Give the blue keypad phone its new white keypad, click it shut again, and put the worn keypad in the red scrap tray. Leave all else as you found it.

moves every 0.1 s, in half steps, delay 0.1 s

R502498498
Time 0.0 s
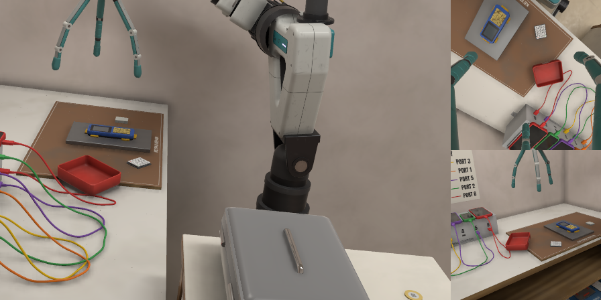C521 R443589580500600500520500402175t500404700i583548700m417548700e455530670

B498503497
B494513491
B488526482
B482538473
B477547465
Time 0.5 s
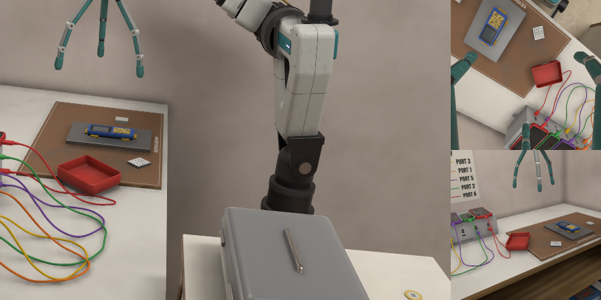C521 R446589580501600499516499401175t500404700i583548700m417548700e460530668

B474554460
B473557458
B473557458
B474553460
B477547464
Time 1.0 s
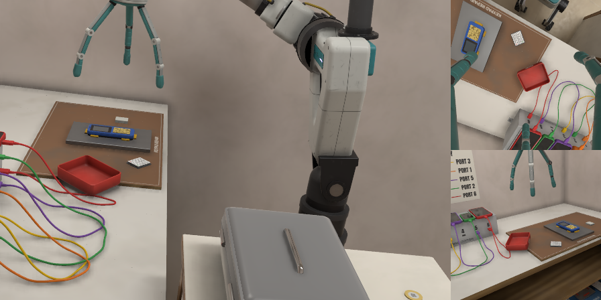C521 R459589569500600500501500400175t500404700i583548700m417548700e484530656

B482538471
B487527480
B493514490
hold
hold
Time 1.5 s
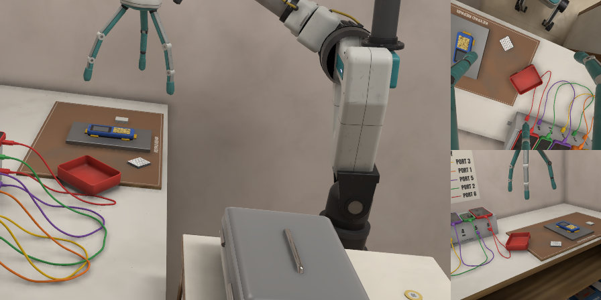C521 R465589564500600500494500400175t500404700i583548700m417548700e500530650

hold
hold
hold
hold
hold
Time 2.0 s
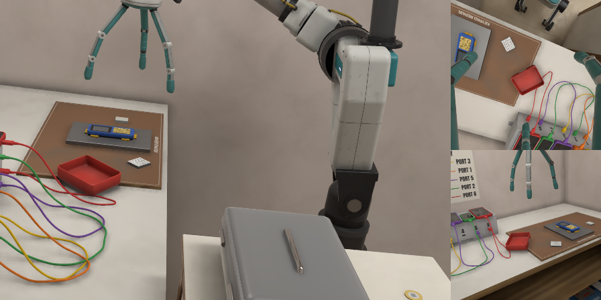C521 R465589566500600500494500400175t500404700i583548700m417548700e500530650

hold
hold
R502500500
R496506513t500506500i495497500m505497500
R489514530500498500500t500512500i490494500m510494500
R480522552500492500500t500512500i490494500m510494500
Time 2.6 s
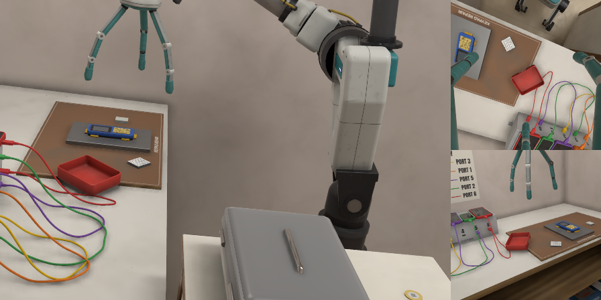C521 R465590566500600500494500400171t500408700i580546700m420546700e500530650

R473530569500478500500t500511500i491495500m509495500
R469538584500452500500t500511500i490495500m510495500
R465544595500424500500t500511500i491495500m509495500e508556574
R462548600500404502500t500511500i491494500m509495500e512556571
R462552600500394502500t500511500i491494500m509494500e513558567
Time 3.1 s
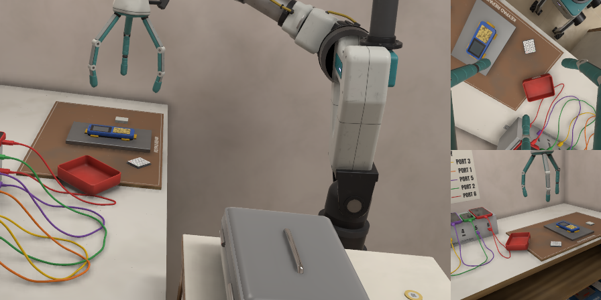C521 R458598583501600499525499403132t500428700i563537700m437537700e500539662

R463558595502392502500t500511500i490494500m509494500e515564564
R464568591502390502500t500511500i490495500m510494500e516566560
R466576587502390502500t500511500i490495500m510495500e515566552
R469580580500390500500t500501500i499500500m501500500e518562550
R473584571500394500500t500511499i487492499m513492499e517560542
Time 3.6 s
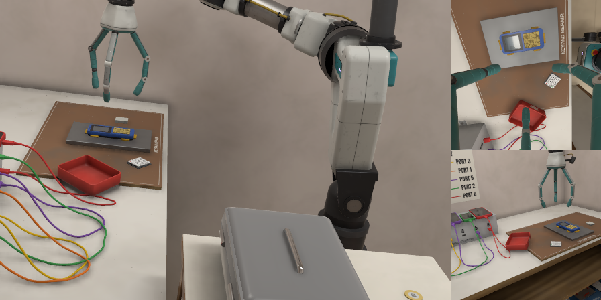C521 R449612604500600500587500451097t500446700i548528700m452528700e504551675

R476586563500404502500t500502500i498499500m502499500
R480578552502428502500t500503500i497498500m503498500
R486566541502452502500
R488550528500476502500
R493536521500490502500
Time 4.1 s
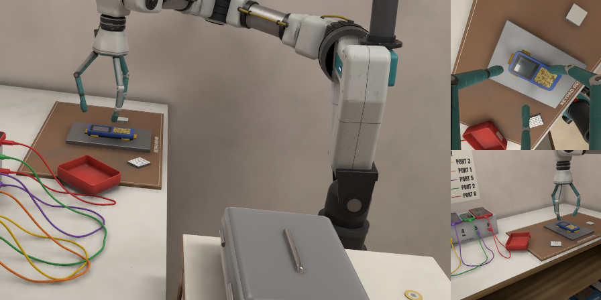C521 R445629616501600500600499506088t500450700i544525700m456525700e507563683

R496520513
hold
hold
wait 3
R504496497
R503494495
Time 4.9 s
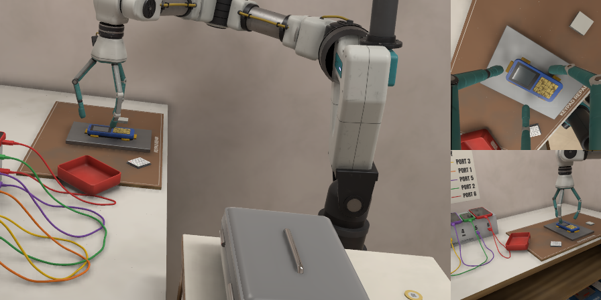C521 R444633618500600500600500508088t500450700i544525700m456525700e508566684

R503494495
hold
R503496495
hold
hold
R502516498
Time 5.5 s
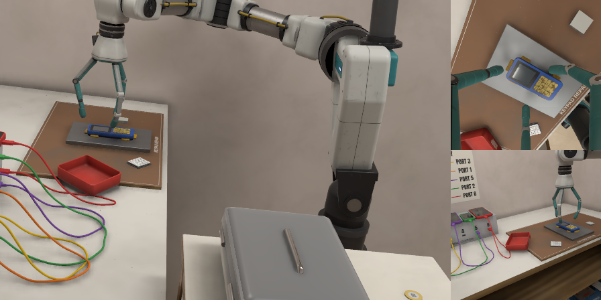C521 R444633618500600500600500508088t500450700i544525700m456525700e508565684

R502536498
R502554500
R502558500e500524502
R502546500500500500500
R504530497
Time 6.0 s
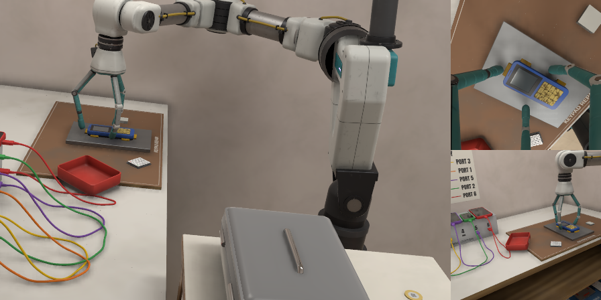C521 R444642618500600500600500508088t500450700i544525700m456525700e508569684

R502516498
hold
hold
R502506500499500508500
R504496501498500514500t500499500
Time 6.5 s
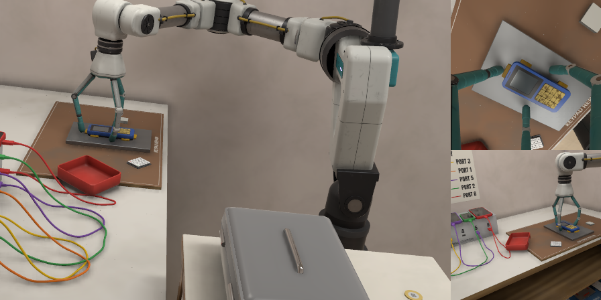C521 R444642618499600500600501508089t500450700i544526699m456526699e508569684

R504494501m500499501
Ri499498501
R502498498501500504500
hold
Rm501499500
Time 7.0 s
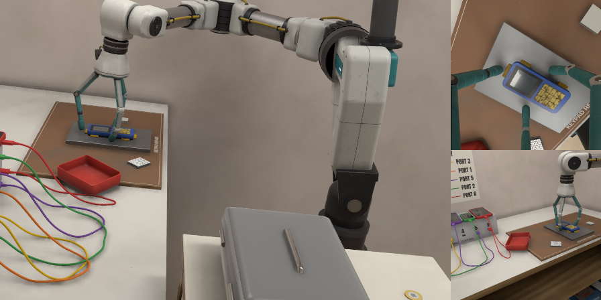C521 R444642618494600500599506508089t500449699i543526700m456526700e510570687

hold
Rt500505500i496497500m504497500
hold
Rt500505500i496497500m504498500
Rt500505500i496498500m504498500
Rt500505500i495498500m504498500
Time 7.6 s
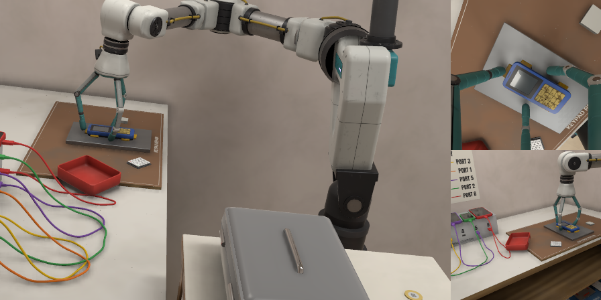C521 R444642618494600500599506508080t500455699i540523700m459523700e510570687

Rt500505500i495498500m504498500
Rt500505500i495497500m504498500
Rt500500499i496497500m504498500
Rt500499500i496497500m504497500
Ri495497500m504497500
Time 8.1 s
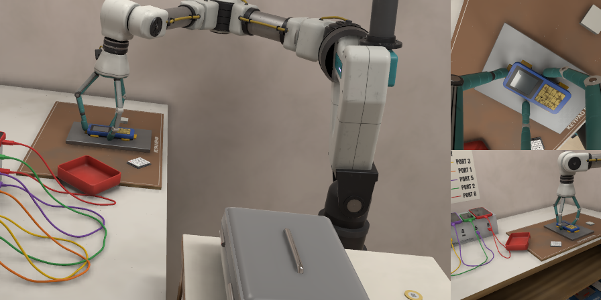C521 R443642618494600500599506508069t500459699i534520700m464521699e510570687

R502498500m504498500
Ri499500500m505498500
Rm505498500
Rm504497500
R502498498t500504499i494497499m505497499
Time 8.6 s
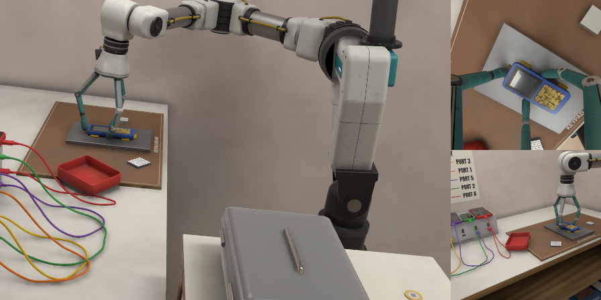C521 R444642618494600500599506509063t500458699i532518700m470517700e510570687

Rt500513498i483491496m515491496
Rt500521496i473485492m526485492
Rt500523495i471484491m529484491
hold
Rm528486491
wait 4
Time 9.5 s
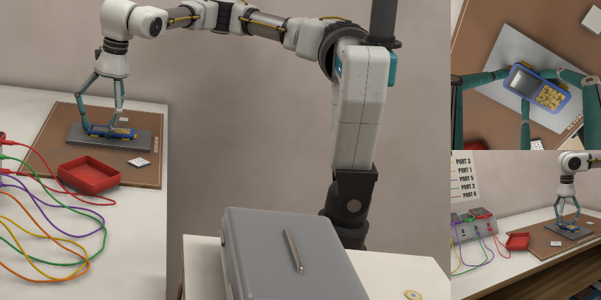C521 R443642618494600500599506508058t500461699i530516699m472516699e510570687

R500490498500500498500
R497476496501500492500i471486491
R495466497500500490500
R497462496
R500468498
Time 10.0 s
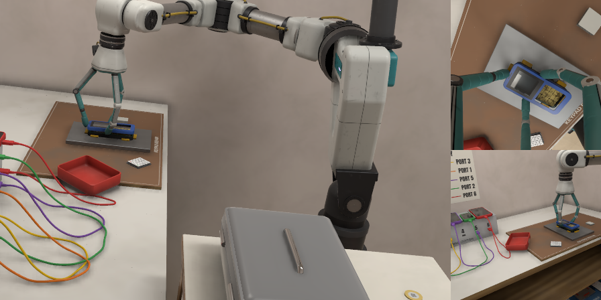C521 R443638618498600500600502508057t500462698i530517699m472516699e508568685

R502474500501500504500
R502480500501500506500
Rt500519497i470485491m529486491
R502494498
hold
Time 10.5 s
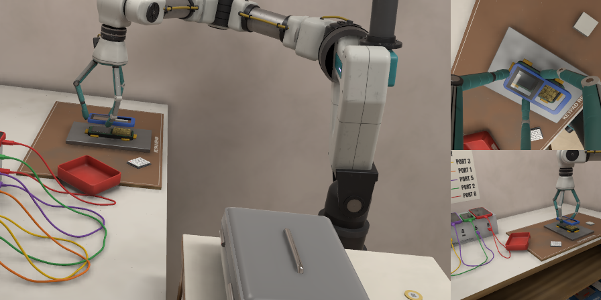C521 R443634618496600500600504508057t500462698i530517699m472516699e509566685

hold
R495498481
R484498462
R469500434
R459500412e451498425
R452500396e446496408
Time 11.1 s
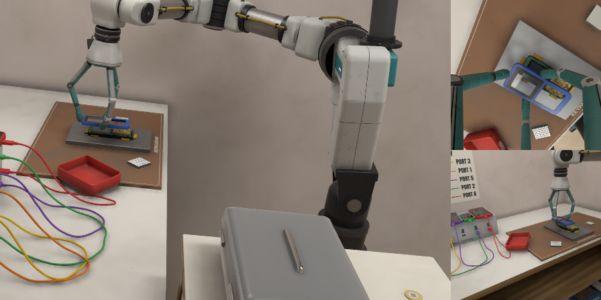C521 R439635612496600500600504508057t500462699i530517699m472516699e505566681

R449502389e447498397
R450514393500498500500t500519496i470486491m530487490e452508396
R453528402
R466542431
R481548459
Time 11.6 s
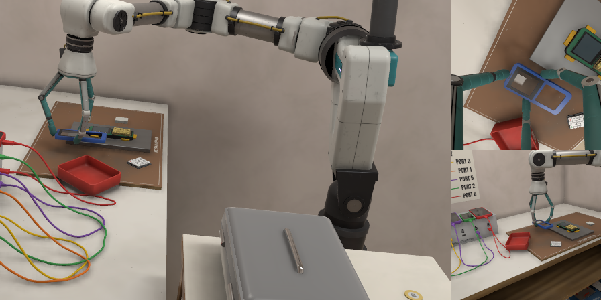C521 R429638590497600500600503509057t500462698i530517699m472517699e494567659

R495540483
R501528494i469487491
R502512498498500502500
hold
hold
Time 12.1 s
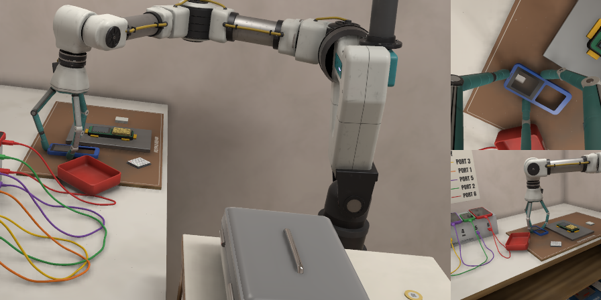C521 R427645586496600499600504509057t500463698i530518699m471517699e492571654

hold
hold
Rt500513498i477490494m524490494
Rt500505500i492496499m508496499
Rt500499500i501500500m499500500
Rt500499500i501501500m499501500
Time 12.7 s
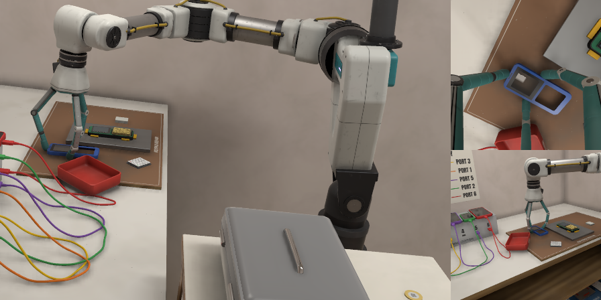C521 R427645586496600499599504509059t500462699i530518699m470517700e492571654

Rt500499500i501501500m499501500
Rt500499500i502501500m499501500
Rt500495500i506503500m495504500
Rt500494500i507504500m492505500
Rt500497501i508504501m492505500
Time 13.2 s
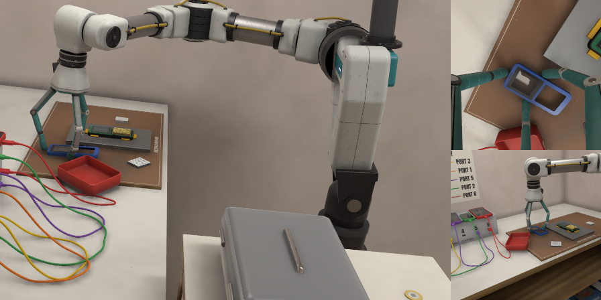C521 R427645586496600499600504509067t500457699i533520699m467519699e492571654

Rt500501501i507503501m493504500
R502496500
R502480502i506502501m500499500
R507460505502500498500m502498500
R520440521501500496500i500499500m503498500
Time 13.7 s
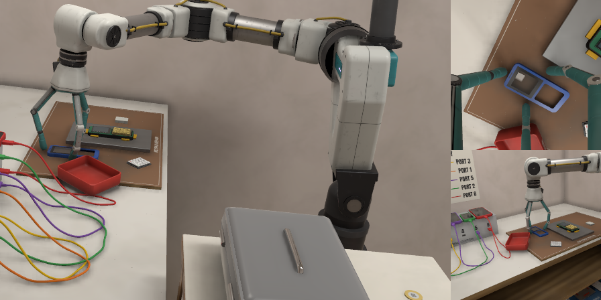C521 R427644587497600499600504509078t500457700i541523700m460523699e492571654

R534432537501500494500i497499500e514464538
R540444544i496499500
R535460539
R522480521
R511492508
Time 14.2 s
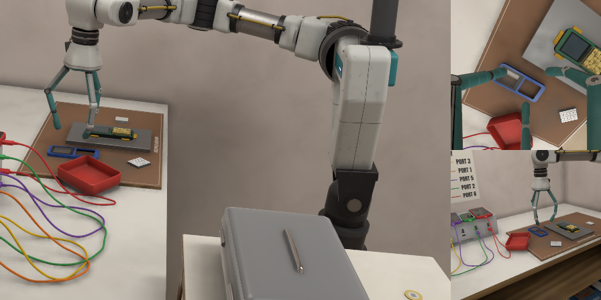C521 R433633594499600500600501509075t500457700i538522700m462522699e495565662

R506496499502500498500
hold
hold
hold
Rt500492502i506503501m494504502
Rt500475503i521512503m479512504
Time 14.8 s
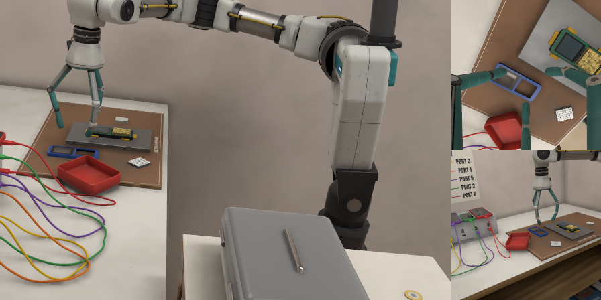C521 R434632595500600500600500509075t500457700i538522700m462522699e496564663

Rt500462502i536520502m465520502
Rt500463499i536521498m464521498
Rt500473496i523513496m476514496
Rt500487497i510506497
hold
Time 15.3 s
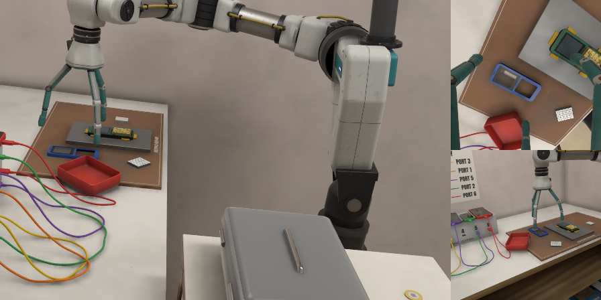C521 R434632595500600500600500509172t500408701i580546701m419547701e496564663

hold
R510498509t500503500i498499500m502498500
R517498517t500509500i493496500m507496500
R525498526t500512500i490494500m510494500
R527498528t500512500i490494500m510495500
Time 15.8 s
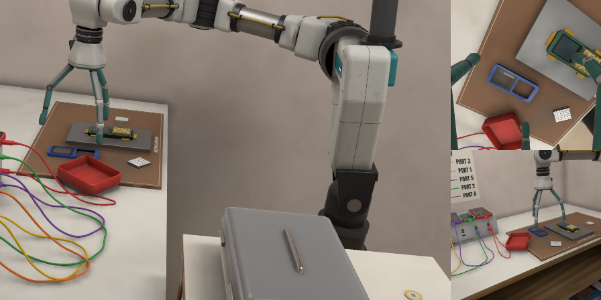C521 R435632596500600500600500509166t500411700i578545700m422545700e496564664

R527498526t500512500i490494500m510495500
R527500526t500512500i490495500m510494500
R527500526t500512500i490495500m510494500
R527500528t500512500i490494500m510494500
R527498528t500512500i490494500m510494500
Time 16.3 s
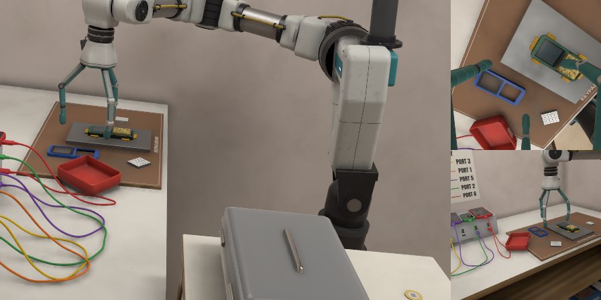C521 R441633603500600500600500509127t500432700i561536700m439535700e500565672

R527498528t500512500i490494500m510494500
R527498528500502500500t500512500i490494500m510494500
R527498526t500512500i490494500m510494500
R527498526t500512500i490494500m510494500e522498533
R527498526t500512489i490494498m510494499e521496531
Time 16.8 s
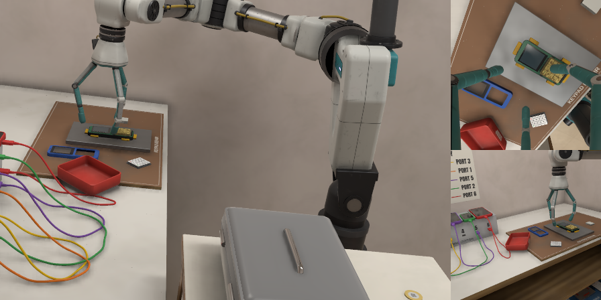C521 R446633609500600500600500508088t500452700i545526700m455526700e504566679

R527498528t500512478i490494488m510494489
R527498528t500509476i490494478m510494479
R527498528t500504487i495497485m506496481
R527500526t500502492i497498487m503499487
R526504524t500501499i499500500m501500501
